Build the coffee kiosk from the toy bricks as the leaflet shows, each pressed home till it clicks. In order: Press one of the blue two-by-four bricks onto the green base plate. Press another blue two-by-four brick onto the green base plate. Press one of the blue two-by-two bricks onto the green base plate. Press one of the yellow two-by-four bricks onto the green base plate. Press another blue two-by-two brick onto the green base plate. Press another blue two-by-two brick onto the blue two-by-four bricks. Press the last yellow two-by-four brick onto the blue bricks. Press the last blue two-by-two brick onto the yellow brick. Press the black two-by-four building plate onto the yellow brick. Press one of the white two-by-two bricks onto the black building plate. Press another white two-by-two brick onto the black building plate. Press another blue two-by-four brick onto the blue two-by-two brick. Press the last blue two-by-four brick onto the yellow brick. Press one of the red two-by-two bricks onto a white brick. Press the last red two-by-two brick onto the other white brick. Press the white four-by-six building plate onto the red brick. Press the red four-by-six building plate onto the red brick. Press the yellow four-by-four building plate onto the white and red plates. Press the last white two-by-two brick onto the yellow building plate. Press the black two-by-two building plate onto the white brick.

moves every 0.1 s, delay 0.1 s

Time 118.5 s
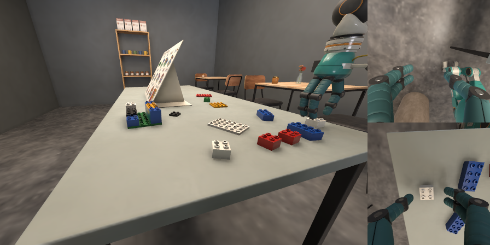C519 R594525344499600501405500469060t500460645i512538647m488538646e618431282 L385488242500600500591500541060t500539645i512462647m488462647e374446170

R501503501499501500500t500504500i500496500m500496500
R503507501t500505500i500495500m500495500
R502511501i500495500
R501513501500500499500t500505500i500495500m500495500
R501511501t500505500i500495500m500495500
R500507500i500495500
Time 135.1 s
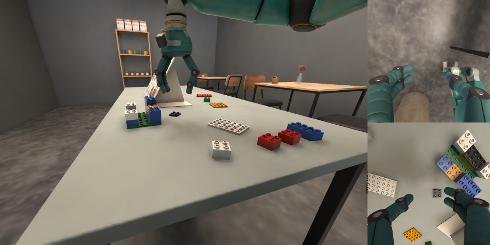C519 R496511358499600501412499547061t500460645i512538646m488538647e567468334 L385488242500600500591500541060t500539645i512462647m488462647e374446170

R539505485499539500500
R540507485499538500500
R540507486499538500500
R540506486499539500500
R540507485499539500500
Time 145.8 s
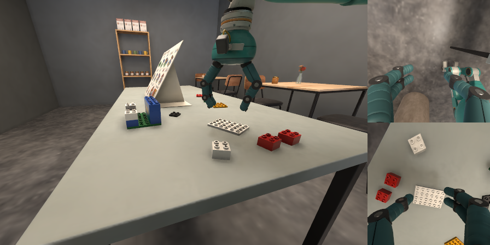C519 R529518333500600501417499555060t500460645i512538646m488538646e599462319 L385488242500600500591500541060t500539645i512462647m488462647e374446170

R554511479499529500500
R549510481499526500500
R543510483499522500500
R531510488500513500500e506472469
R519508493
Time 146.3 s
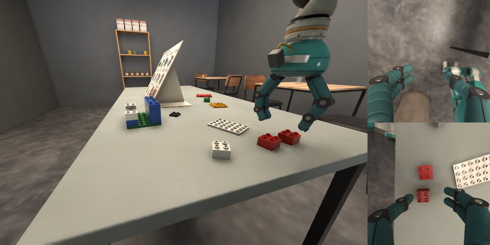C519 R555524322500600500452500588060t500460645i512538646m488538646e616437292 L385488242500600500591500541060t500539645i512462647m488462647e374446170

R509505497
hold
hold
hold
R500503501499499500500t500505500i500495500m500495500
R500506501
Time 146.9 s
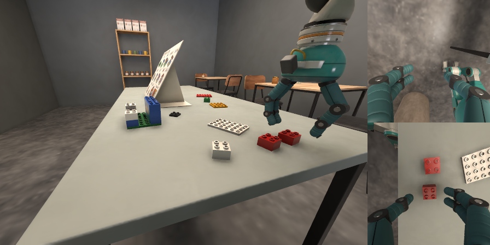C519 R559525321500600500452500588060t500460645i512538646m488538646e617433287 L385488242500600500591500541060t500539645i512462647m488462647e374446170

R500511501t500505500i500495500
R500513500500500499500t500505500i500495500m500496500
R500511500t500505500i500495500m500495500
R500508500
Rm500498500
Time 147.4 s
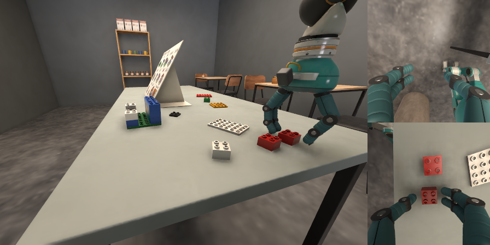C519 R559531321500600499452501588047t500468645i512531647m488532646e617436291 L385488242500600500591500541060t500539645i512462647m488462647e374446170

R500501500t500510498i500492499m500493499
Rt500503500i500498500m500498500
Rt500499500i500501500
Rt500502501i500497501m500498501
R500500501i500493500m500490500
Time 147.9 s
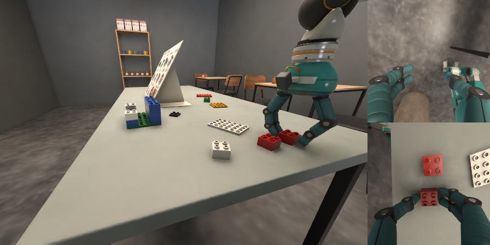C519 R559532321501600499452501588038t500472645i512527646m488527646e617437291 L385488242500600500591500541060t500539645i512462647m488462647e374446170

Ri500496500m500496500
Rt500505499i500496499m500496499
R500499500t500512496i500492498m500494498
R500491500t500518493i500487496m500488496
R498482501500499500500m500488496
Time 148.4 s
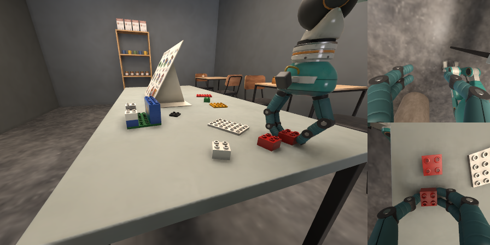C519 R559531321500600499452501588027t500478645i512522646m488522646e617437291 L385488242500600500591500541060t500539645i512462647m488462647e374446170

R489473504500496500500i500486496m500487496
R478469509500492500500t500515495
R464477516500485500500
R451488522500479500500
R445493524500478500500
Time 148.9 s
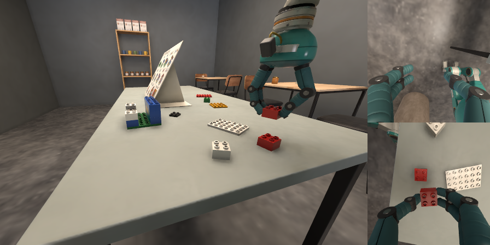C519 R546518327500600500437500578026t500478645i512521646m488522646e615441297 L385488242500600500591500541060t500539645i512462647m488462647e374446170

R444492523500478500500e457549553
R445492523500478500500e449535546
R445492523501477500500
R445493523501477501500
R445493523501478501500
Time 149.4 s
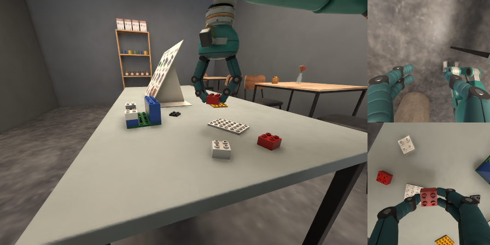C519 R515513340500600499410500544026t500478645i512521646m488522646e591465325 L385488242500600500591500541060t500539645i512462647m488462647e374446170

R445494522501478500500
R445495522501478500500e442500515
R444497523501478501500e445490510
R445499524501478501500e445491505
R445500524501477501500e441493501
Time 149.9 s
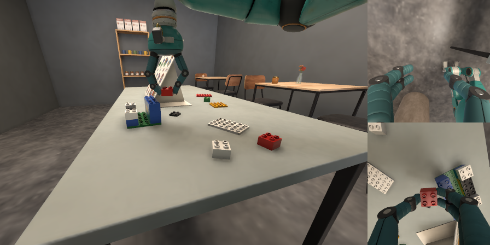C519 R485511352500600499400500502026t500478645i512521646m488522646e559468335 L385488242500600500591500541060t500539645i512462647m488462647e374446170

R445501524501478500500
R450501522501480501500
R456502520501483501500
R469506515502490501500
R481507509
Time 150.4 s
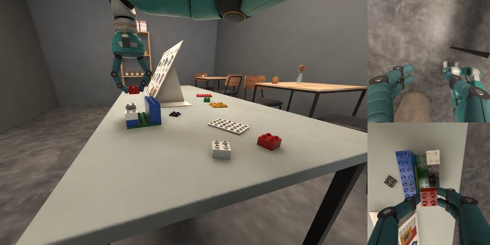C519 R458512363501600499406500466026t500478645i512521646m488522646e526464332 L385488242500600500591500541060t500539645i512462647m488462647e374446170

R492505506501500501500
hold
hold
hold
hold
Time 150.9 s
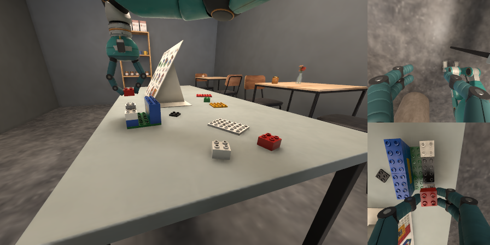C519 R455513365500600500406500465026t500478645i512521646m488522646e520464329 L385488242500600500591500541060t500539645i512462647m488462647e374446170

R500502500499501500500
R499505501498501501500
R499509501498501501500
R500512500
R500512499
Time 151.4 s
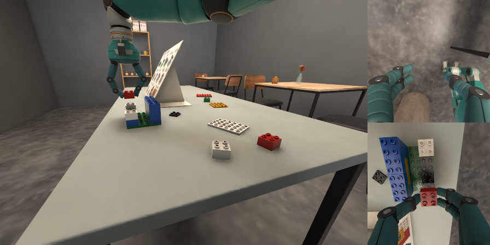C519 R454516365499600497406498466026t500478645i512521646m488522646e519466329 L385488242500600500591500541060t500539645i512462647m488462647e374446170

R500510499
R499507500
R499503501
R500501501
R502501501
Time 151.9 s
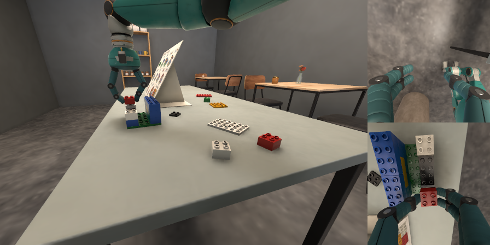C519 R454520365499600497406498466026t500478645i512521646m488522646e519468329 L385488242500600500591500541060t500539645i512462647m488462647e374446170

R501502501
R500504500
R499508499
R500513499
R500513499
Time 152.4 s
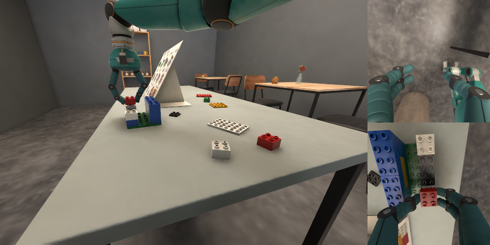C519 R454521365499600498406498466026t500478645i512521646m488521646e519469329 L385488242500600500591500541060t500539645i512462647m488462647e374446170

hold
hold
R500508500499500499500t500508498i500494499m500494499
R500505500t500501500i500499500m500499500
R500503499t500499500i500501500m500501500
R500501499t500498500i500503500m500503500
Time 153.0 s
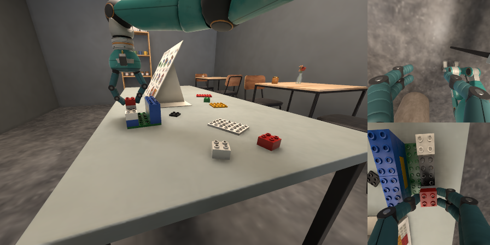C519 R454521365499600497406499466028t500477645i512522646m488522646e519469329 L385488242500600500591500541060t500539645i512462647m488462647e374446170

R500499500t500497500i500504500m500504500
R500496500t500492500i500509500m500509500
R500488500t500485500i500514500m500514500
R502481499t500488500
R514479492500499500500t500492500i500508500e523490508
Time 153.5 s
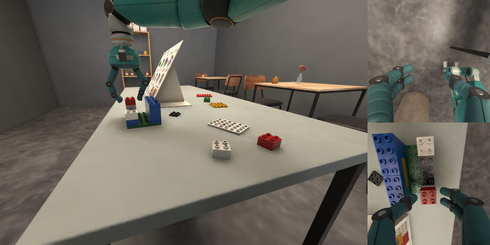C519 R455518365500600497406499466050t500466645i512533647m488533646e519468329 L385488242500600500591500541060t500539645i512462647m488462647e374446170

R528481484500498500500
R541489478500497500500m500502501
R547497474500497500500
R551501471500497499500
R553501470500497499500
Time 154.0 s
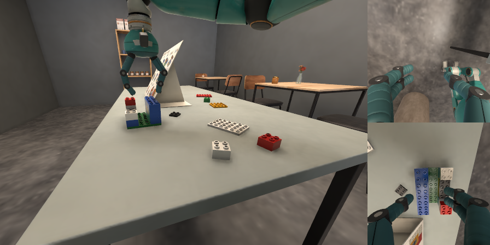C519 R473511355499600499407499462060t500461645i512538647m488539647e542467335 L385488242500600500591500541060t500539645i512462647m488462647e374446170

R554502470500497500500e559499497
R554503470500497500500
R554506470499497499500
R554511470498496499500
R553513470
